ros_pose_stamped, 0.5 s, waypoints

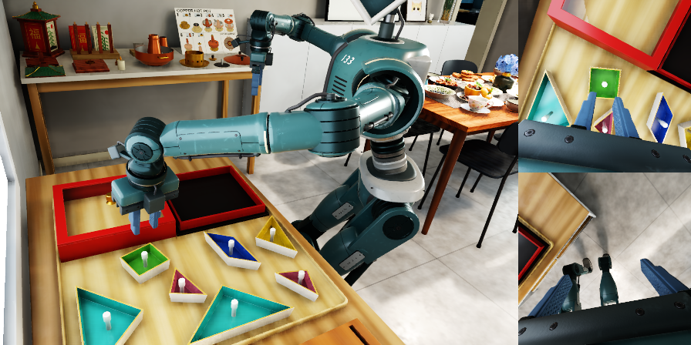R 373 -185 236, 0 0 -100, 0 -100 0, 110. L 511 496 136, 15 -16 -97, -70 -71 1, 27. Base. Camera 255 1090 617, 6 -87 -49, -99 -11 8
right_pose: {position: {x: 0.3732, y: -0.1847, z: 0.2360}, orientation: {x: -1.000, y: 0.000, z: 0.000, w: 0.000}}
right_gripper: {position: 0.1100}
left_pose: {position: {x: 0.5114, y: 0.4956, z: 0.1356}, orientation: {x: 0.920, y: -0.376, z: 0.102, w: 0.047}}
left_gripper: {position: 0.0274}
base: {forward: 0.0000, left: 0.0000, turn_left: 0.000}

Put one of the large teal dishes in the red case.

right_pose: {position: {x: 0.3732, y: -0.1847, z: 0.2356}, orientation: {x: -1.000, y: 0.000, z: 0.000, w: 0.000}}
left_pose: {position: {x: 0.5232, y: 0.6336, z: 0.0828}, orientation: {x: 0.988, y: 0.028, z: 0.152, w: -0.005}}
base: {forward: -0.0001, left: 0.0001, turn_left: 0.000}
